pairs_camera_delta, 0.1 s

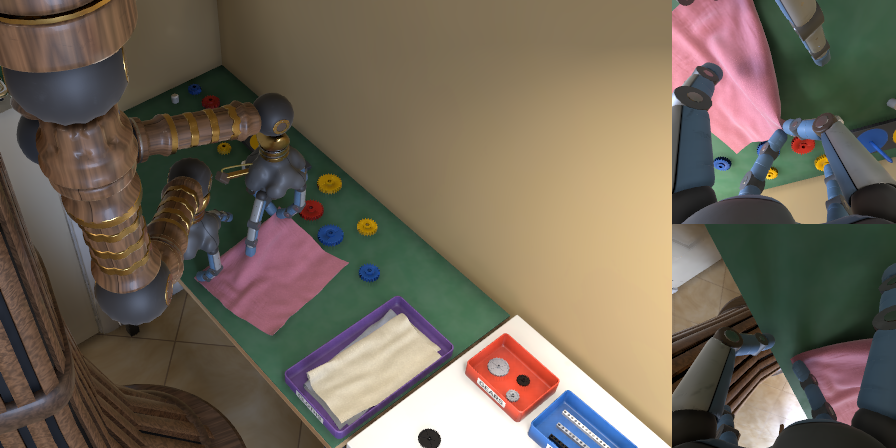R -309 88 1896, -14 60 79, 86 47 -21, 45, tips 0 -32 179, 145 0 158, 0 33 179, -145 0 159. L -124 -26 1928, -1 64 77, -90 -35 27, 0, tips 0 12 175, 115 0 177, 0 -7 173, -116 0 177. Base. Camera 2297, 3 -66 -75

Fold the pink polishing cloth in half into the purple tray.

R: position x=-3 y=-1 z=+4 rotation rx=+0.4 ry=-0.5 rz=+0.2 grip=-3 thumb thumb_x=+0 thumb_y=+0 thumb_z=+0 index index_x=+0 index_y=+0 index_z=+0 middle middle_x=+2 middle_y=-3 middle_z=-1 ring ring_x=-1 ring_y=+0 ring_z=-1 | L: position x=-1 y=-2 z=+2 rotation rx=+0.1 ry=-0.1 rz=+0.0 grip=+1 thumb thumb_x=+0 thumb_y=-6 thumb_z=-3 index index_x=+0 index_y=+0 index_z=+0 middle middle_x=+0 middle_y=+7 middle_z=-4 ring ring_x=-1 ring_y=+0 ring_z=+0 | base forward=+0 left=+0 turn_left=+0.0
